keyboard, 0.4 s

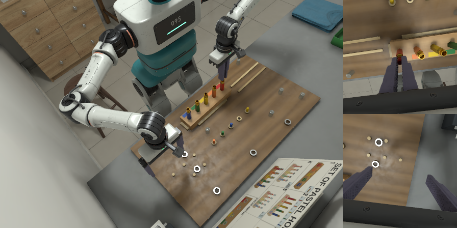R -126 795 302, 0 100 0, -74 0 -67, 128. L 117 817 686, 0 100 0, -74 0 -67, 10. Base. Camera 970, -11 84 53, 99 14 0

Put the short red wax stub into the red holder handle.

L> f4 z15
